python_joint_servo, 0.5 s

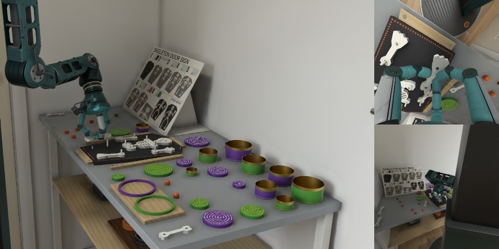R joints -68 -6 99 -36 -111 -64, 223 190 44, 2 3 -100, -57 82 1, 8, tips 0 -20 136, 7 4 137, -8 4 137. Torso joints 788. Base. Camera 658 -1321 593, -9 95 -30, 99 10 4
arm.servo_j([-1.183, -0.113, 1.724, -0.621, -1.929, -1.111])
arm.gripper.move(0.008)
arm.move_thumb(0.000, -0.020, 0.136)
arm.move_index(0.007, 0.004, 0.137)
arm.move_middle(-0.008, 0.004, 0.137)
torso.move(0.788)
base.move(0.000, 0.000, 0.000)

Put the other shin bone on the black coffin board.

arm.servo_j([-1.181, -0.097, 1.688, -0.632, -1.923, -1.155])
arm.gripper.move(0.000)
arm.move_thumb(0.000, -0.016, 0.135)
arm.move_index(0.002, 0.003, 0.134)
arm.move_middle(-0.003, 0.002, 0.134)
